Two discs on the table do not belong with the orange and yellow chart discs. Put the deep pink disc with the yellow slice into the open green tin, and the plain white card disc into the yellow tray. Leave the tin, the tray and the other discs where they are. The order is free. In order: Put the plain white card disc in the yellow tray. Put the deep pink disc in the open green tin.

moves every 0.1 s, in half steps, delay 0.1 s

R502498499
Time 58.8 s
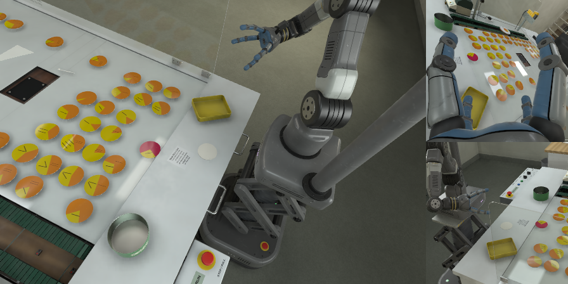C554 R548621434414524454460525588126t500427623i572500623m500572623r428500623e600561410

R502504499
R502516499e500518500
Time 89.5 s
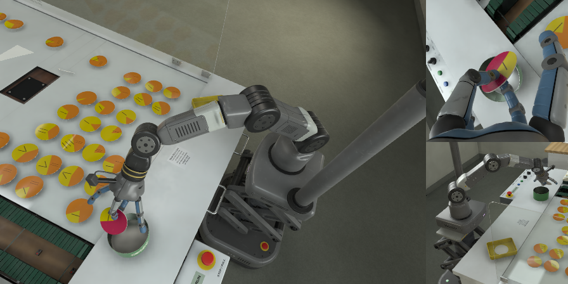C554 R465667301470580449532559574000t500496621i575500622m500506621r420500621e546608352

R516504470523532480500
R514502478519526485500
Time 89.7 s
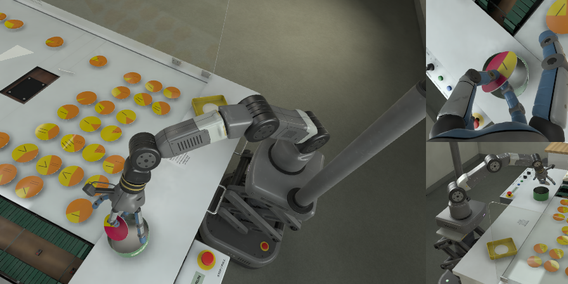C554 R467668297473587460548549573000t500496621i575500622m500506622r420500621e546612347

R511500488512518489500
hold
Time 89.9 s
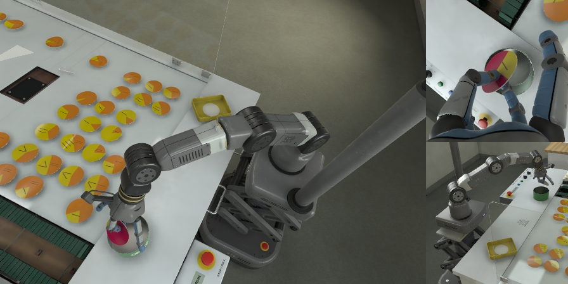C554 R468668295474592469558540571000t500496621i575500622m500507622r420500621e545617342

hold
R504496502500500500500
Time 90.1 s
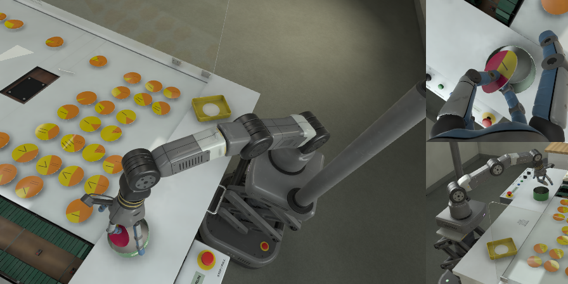C554 R469669294475593472561537570000t500496621i575500622m500507622r420500621e544620341

hold
hold
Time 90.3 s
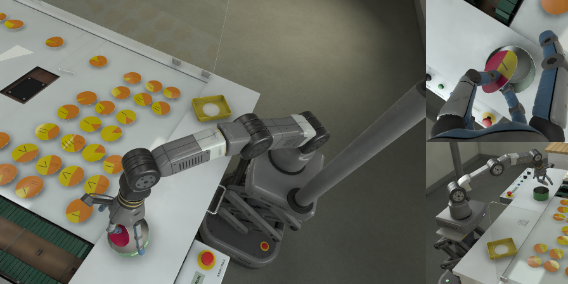C554 R469668294475593472561537570000t500496621i575500622m500507622r420500621e544620341

R506510498
R509524496500498500500
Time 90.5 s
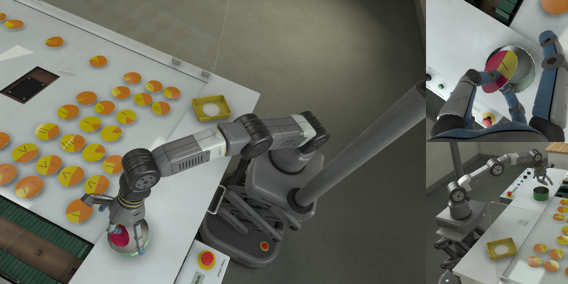C554 R469669294475593472561537570000t500496621i575500622m500507622r420500621e544620341

R509536499
R506544501
